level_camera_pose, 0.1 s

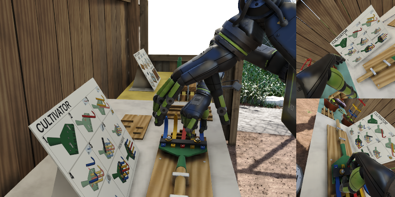R 160 380 840, 1 100 -1, -69 0 -73, 23, tips 14 21 107, 17 74 108, 6 43 69, -10 40 61, -22 40 55. L 81 179 479, 0 100 0, 99 0 -16, 96, tips 15 12 123, 21 -106 124, 4 -106 125, -13 -107 122, -28 -104 102. Base. Camera 451, 0 28 96, 100 1 0
R540595460501600499431500427023t500500500i500500500m500500500r500500500l500500500 L520545370500600500599500484096t500500500i500500500m500500500r500500500l500500500 B500500500

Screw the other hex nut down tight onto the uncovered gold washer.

R540590461501600499424500435029t500495500i499504500m500500504r500500501l500500502
